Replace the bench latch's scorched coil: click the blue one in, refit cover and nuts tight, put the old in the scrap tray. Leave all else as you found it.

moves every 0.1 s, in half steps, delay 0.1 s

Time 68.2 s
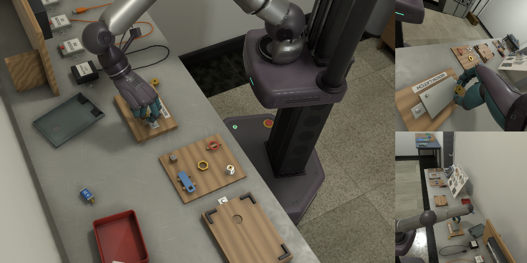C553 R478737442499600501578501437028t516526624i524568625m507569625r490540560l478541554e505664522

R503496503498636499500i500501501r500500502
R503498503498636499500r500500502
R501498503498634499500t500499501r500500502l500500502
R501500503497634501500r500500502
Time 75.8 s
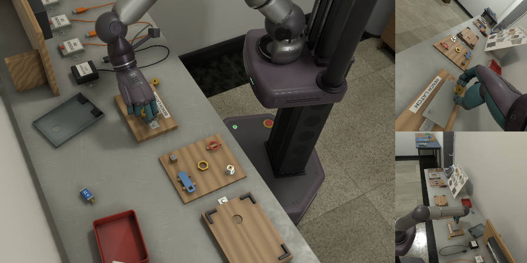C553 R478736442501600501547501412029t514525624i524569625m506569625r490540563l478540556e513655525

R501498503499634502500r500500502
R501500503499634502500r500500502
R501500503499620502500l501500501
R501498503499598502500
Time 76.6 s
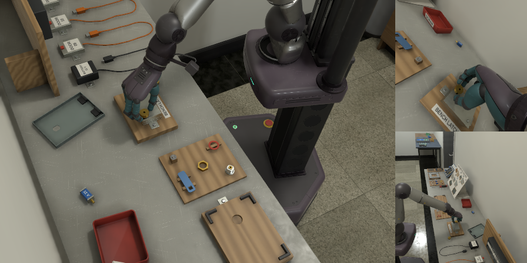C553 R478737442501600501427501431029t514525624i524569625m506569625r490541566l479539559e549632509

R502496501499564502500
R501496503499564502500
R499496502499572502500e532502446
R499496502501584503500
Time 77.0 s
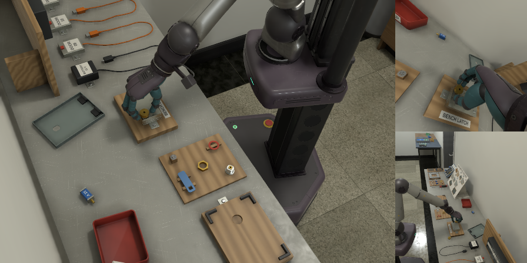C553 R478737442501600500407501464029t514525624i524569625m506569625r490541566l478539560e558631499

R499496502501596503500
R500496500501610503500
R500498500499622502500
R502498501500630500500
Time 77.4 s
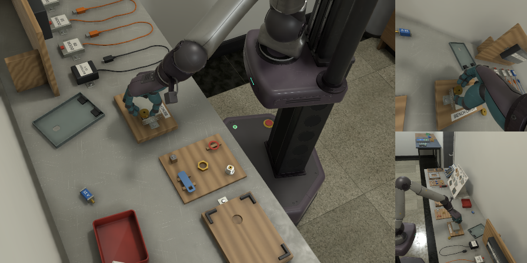C553 R478736442500600500402500521029t514525624i524569625m506569625r490541566l478539560e560633488

R504500501500634500500
R504500501501634498500
R504502501501634498500
R504502501501634498500
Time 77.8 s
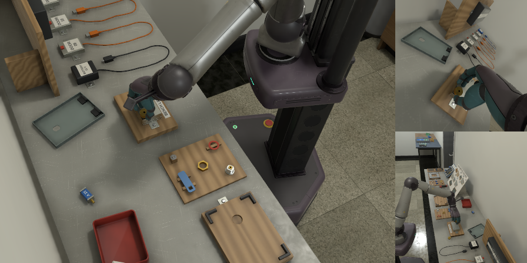C553 R478736442499600500447500585029t514525624i524569625m506569625r490541566l478539560e556641472

R506504502499634497500t501505500i500496500m500495500
R506502500499634497500
R504502501499626497500m500494499
R502502501500588496500t500499500i500496500m500496500
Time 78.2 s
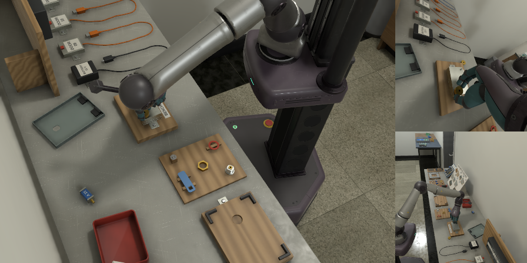C553 R478736442498600501524500597023t515527624i524566625m506565626r490541566l478539560e546652460

R501502503497546497500
R504500501497516497500t500501500i500501500m500499500
Rt501507499i500500499m500497499r500500499l501500499
Rt501512497i499498499m500495497r500500497l501500497
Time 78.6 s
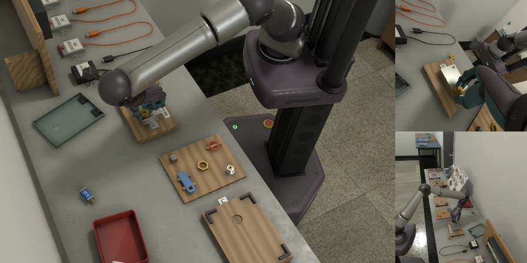C553 R478736442500600501551500586021t515527624i524564625m506563626r490541566l478539560e539657459

hold
R501500503498476499500t501511497i500497499m500494497r500500497l501500497
R501500503500434500500r500500497l501500497
R503498503500396500500i500497500
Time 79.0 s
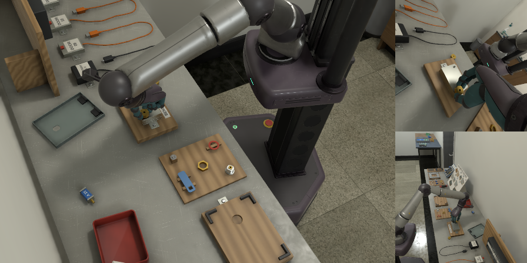C553 R478736442500600500544500590017t516530624i523562624m507563625r490540562l479539556e539657459

R503498503500376500500t500510498r500500497l500500498
R501498503500368500500t499511497m499493498l500500498
R501498503500366500500t498513496i499496499r500501497e561430569
R501498503500366500500l500501498
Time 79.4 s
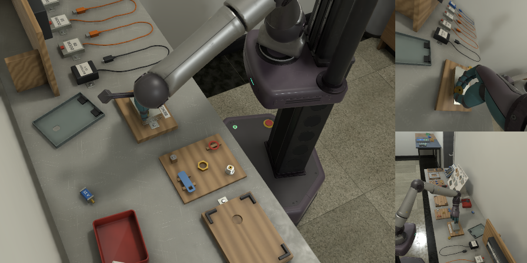C553 R478736442500600500474501596017t517530624i523561625m506562625r490540559l479539553e550648463

R503498503499366502500r500501498
R503498503499368502500i500497499
R503498503499368502500r499501499l500501499
R502498505499374502500
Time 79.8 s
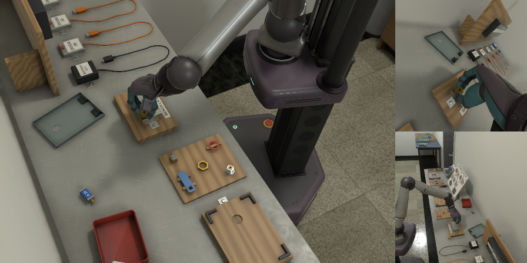C553 R478736441501600500412501548016t516530624i523561625m506562625r490541557l479540552e558637478

R502498505499384502500
R502500505499394502500t497513497r500501499l500501499
R500500504499410502500
R500498504499424502500
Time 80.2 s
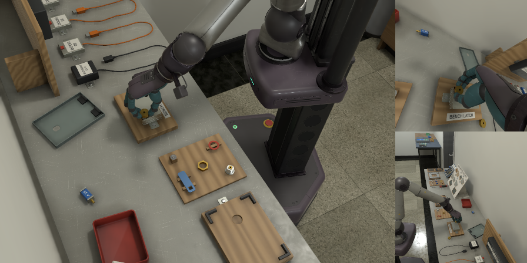C553 R478736441501600500402501481016t516531624i524562625m506562625r490542556l478541551e560632493

R500500504500434500500
R498500506498438499500
R498500506498440499500e453506561
R498500506498438499500e448510561
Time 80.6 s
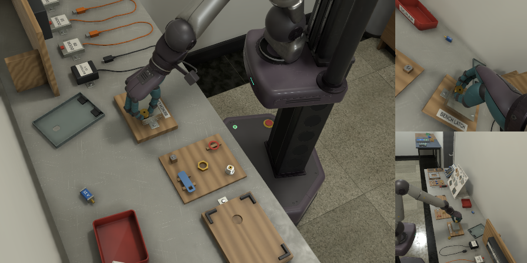C553 R479736441500600501418501443016t516531624i524562625m506563625r490543556l478542550e555631503

R499500504498434499500
R499500504498432499500e435522569
R499500504496420499500t497511496i499495498
R499498504496400499500e400550579
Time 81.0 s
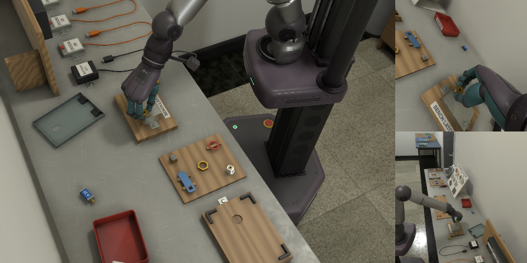C553 R479736442500600502446501416016t516531624i524562625m506563625r490543556l478542550e546633513

R497498503497382497500
R497498503496372499500
R497498503496368499500
R499498504496368499500
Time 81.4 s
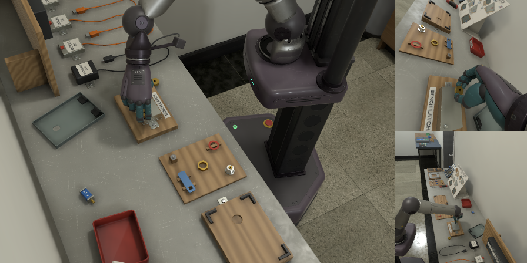C553 R479736442499600501513501401016t515530624i523561624m506562625r490543556l478542550e528643525

R497498503499366497500
R497498503501366498500
R499498502501366498500
R499498502501368498500
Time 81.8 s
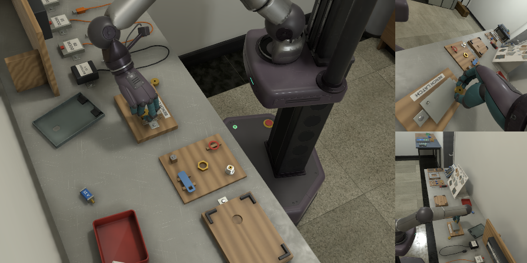C553 R478736442499600500580501440016t515530624i523561624m506562625r490543556l478542550e509659522

R499498502501368498500
R500498500501368498500
R500498500503390499500t499506499i500498500m500497499
R502498501503432499500t500499500i500499500m500499500
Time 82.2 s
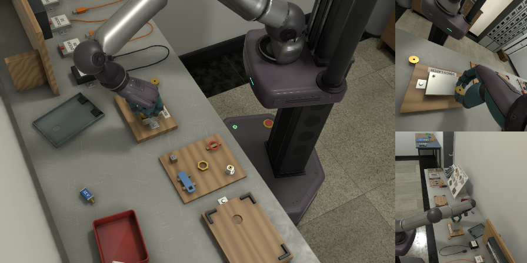C553 R478736442499600499599501515016t515530624i523561624m506563625r490543556l478542550e501669508

R502498501503492499500t500498500i500502500m500502500
R501498503501556498500t499496500i500504500m500504500
R501498503500602500500t499497500i500504500m500504500
R500498504500626500500m500503500
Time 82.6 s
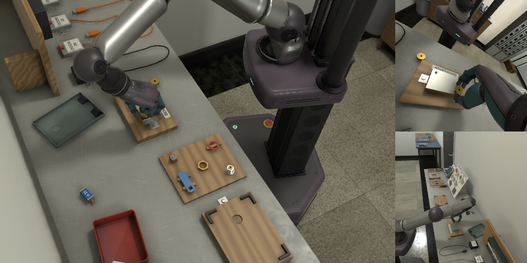C553 R478736441500600500599500514023t515527624i524565624m506565625r490543556l478542550e501671503

R501498503498634499500m500503500r500499502l500499501
R501496503498636499500t500499500i500502500r500497503l500499503
R501496503498636499500t500499500i500502501r500498506
R501496503498634499500i500502501r500499504l501499506
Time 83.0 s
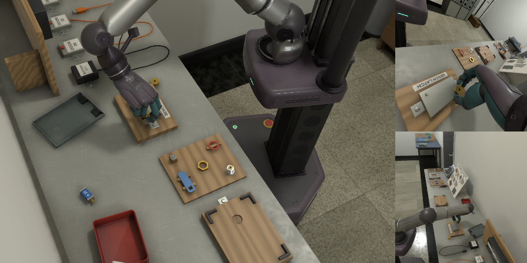C553 R478736441499600501580501440027t515525624i524567625m506569625r490541558l478541552e506662518

R500498504498634499500t500499500r500500503l501500504
R500498504498634499500i500501500m501500500r500500502l500500502
R500500504498636499500r500500502l500500502
R500500504498636499500r500500502
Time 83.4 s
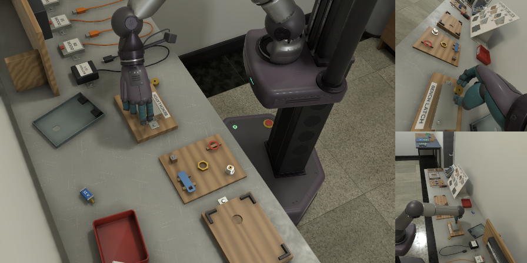C553 R478736442500600501513501401029t515525624i524569625m506569626r490540563l478540557e522647526

R500500504499624502500r500500502
R501498503499602502500r500500502l500500501
R501496503499584502500r500500502
R501494503499574502500e572476431
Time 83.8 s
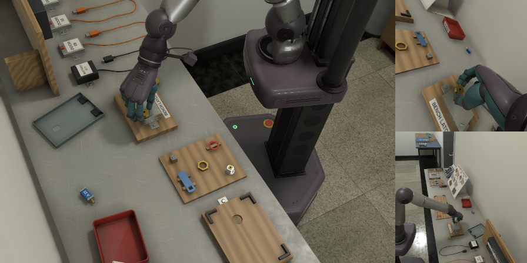C553 R478737442501600501446501416029t515525624i524569625m507569625r490540565l478540558e542635516

R501494503499566502500l501499501
R502494501499562502500e553490441
R502496501499558502500
R502496501499558502500
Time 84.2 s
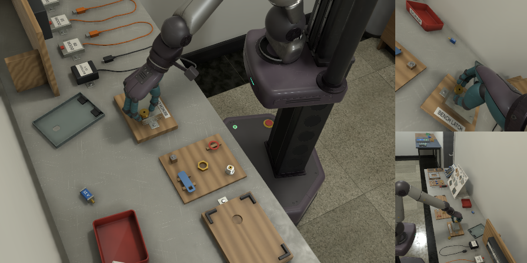C553 R478736442501600500418501443029t515525624i524569625m507569625r490540566l479539560e553631505

R501498503499558502500
R501498503499570502500
R499496502499584502500
R500496500499598502500
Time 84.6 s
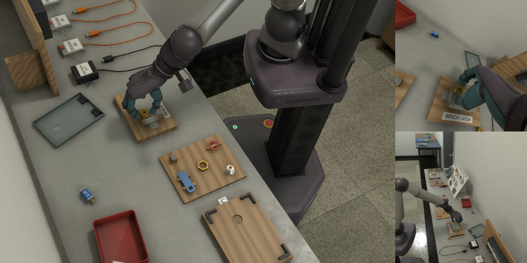C553 R478736442501600500403501478029t515525624i524569625m507569625r490540566l479539560e560631495

R500496500501612503500
R499498502502624501500
R502498501502632501500
R504500501500634500500
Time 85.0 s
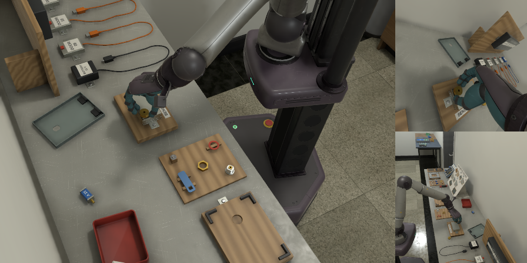C553 R478736442500600500410500544030t515524624i524569625m507569625r490540566l479539560e562635482

R504500500500634500500
R504502500499634497500e440568417
R504502500499634497500
R504504501499634497500t500504500i500495500m500494500
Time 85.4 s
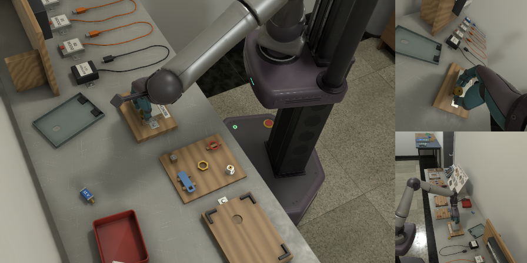C553 R478736442499600500469500595030t515524624i524569625m507569625r490540566l479539560e556645465

R504502501499632497500
R504502501499620497500t500504500i500495500m500494500
R504502501497580497500t500499500m500499500
Rt501504499m500498499r500500499
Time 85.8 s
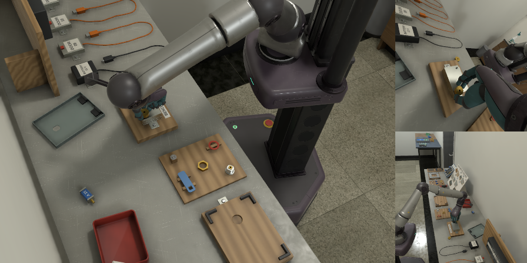C553 R478736442498600501542500591021t515528624i524564625m507564626r490540566l479539560e544656457

R504500501497512497500t501509498i499496499m499495498r500500497l500500498
R502500501t501514496i499495498m499493497l501500497
Rr500500497
Rt501513496i499495498m500493497r500500497l501501497
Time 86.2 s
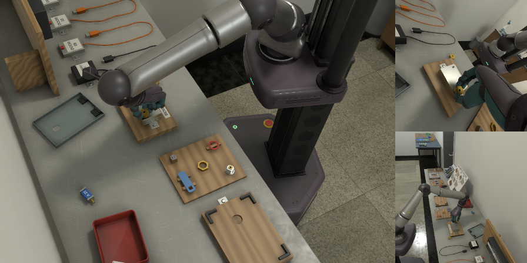C553 R478736442500600500551500586017t515530624i523561625m506563625r490540563l479539557e540658457

R503498503500468500500t501512497m500492497r500500497
R503498503500426500500r500500497l500500498
R504498501500390500500t500512497i500496499r500500497l500500498
R502498501500372500500
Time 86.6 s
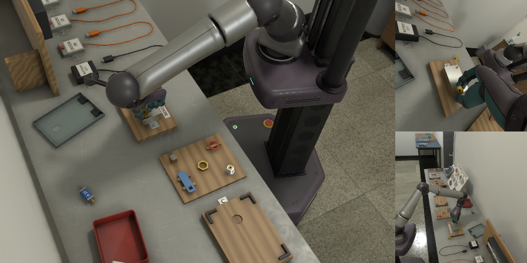C553 R478736442500600500528500596016t516530624i523561624m506562625r490540560l479540555e543656457

R501498503500366500500m500494498r500501498l500501498
R501498503500366500500
R501498503500366500500
R501498503502366501500t498513496r499501499l500501499
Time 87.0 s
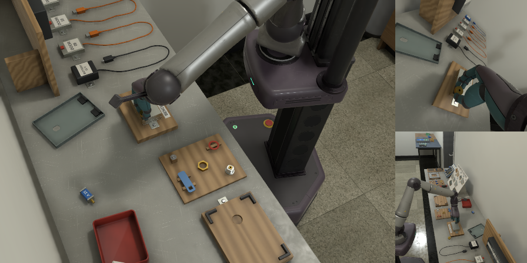C553 R478736442500600500452501587016t516530624i524561624m506562625r490541558l479541552e555645465

R503498503499366502500
R503498503499368502500
R503498503499376502500r500501499l500501499
R503498503499386502500
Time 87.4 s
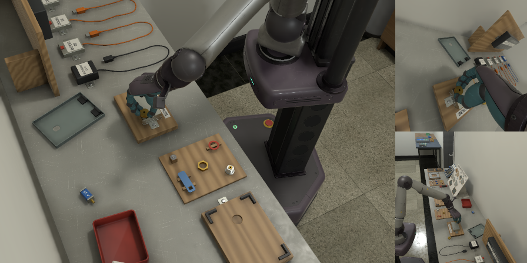C553 R478736441501600500404501526016t516530624i524561624m507562625r490541557l478542552e562635481

R503498503500396500500
R502498505499412502500
R500498504497426501500t497512497r500501499
R500498504497434501500
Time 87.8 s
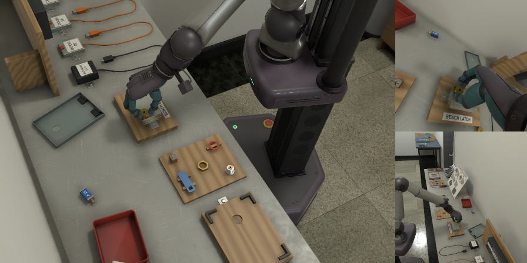C553 R478736441501600501406501467016t516531624i524561625m507562625r490542556l478542551e560631494

R500498506498438499500e458502559
R500498506498438499500
R498498506498436499500e450510556
R499498504498434499500
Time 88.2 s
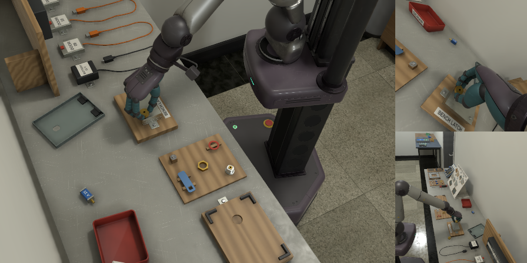C553 R479736441500600501425501434016t515531624i524562625m507563625r490543556l478542551e554631504

R499498504498432499500
R499498504498418499500
R499498504496396499500
R499498504496378499500
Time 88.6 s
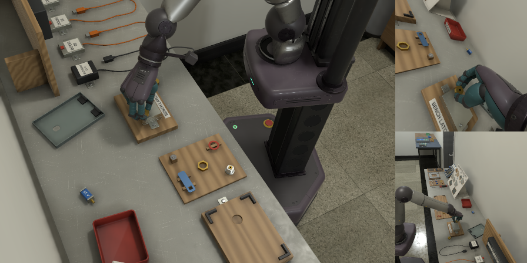C553 R479736442500600502461502408016t515531624i524561624m507563625r490543556l478542551e544634514

R499496504496370499500
R499496504496368499500
R499498504498368499500e388586491
R499498504499368497500
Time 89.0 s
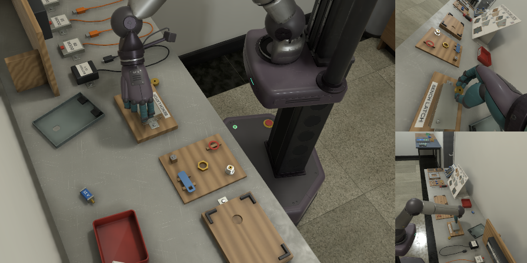C553 R478736442499600501536501407016t514530624i524561624m507563626r490543556l478542551e524645523

R499498502499366497500
R499498502501366498500
R499498502501366498500t500512496m499491496
R500498500501368498500
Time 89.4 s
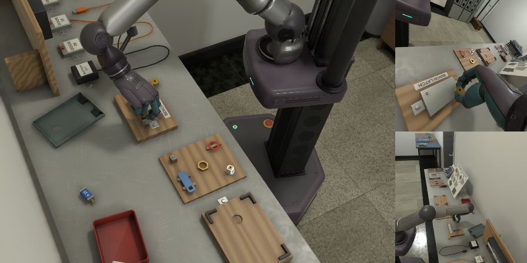C553 R478736442499600500592501461016t514531624i524561624m507563626r490543556l478542551e508660516

R500498500501370498500
R502492501501400498500
R502486501503442499500
R501476503
